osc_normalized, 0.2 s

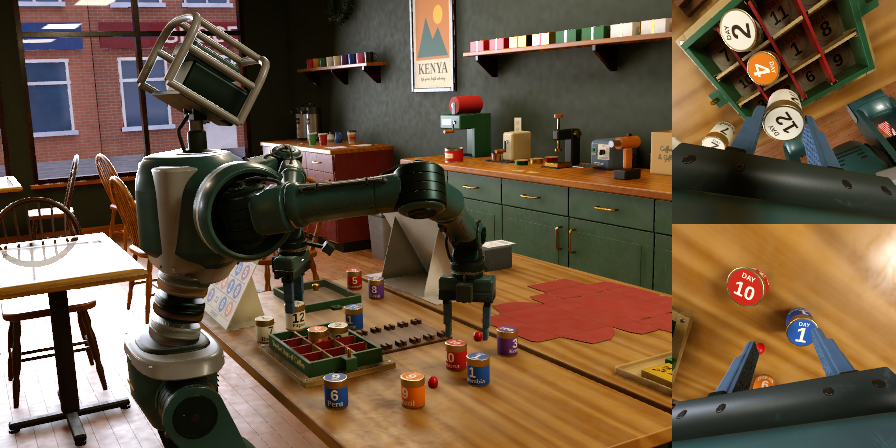R 502 -252 107, -1 1 -100, 71 -70 -2, 66. L 243 56 135, 0 1 -100, -69 -72 0, 46. Base. Camera -386 -1510 621, 42 89 -18, 90 -44 -4

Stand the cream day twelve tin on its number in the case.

[0.047, -0.096, -0.041, 0.000, 0.000, 0.000, -0.20, 0.001, 0.003, -0.013, 0.000, 0.000, 0.000, 0.24, 0.000, 0.000, 0.000]
